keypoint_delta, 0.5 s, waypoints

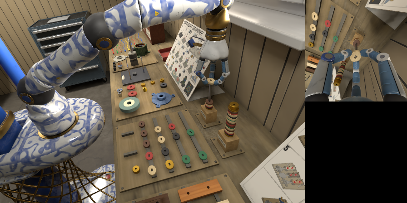R 159 354 545, -3 100 0, 98 3 21, 25, tips 0 -20 146, 17 10 146, -18 11 146. Base. Camera 532, -9 61 79, 99 14 0

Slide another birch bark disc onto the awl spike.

R501524500514500504485500498t500508497i491495495m509494496 B500500500
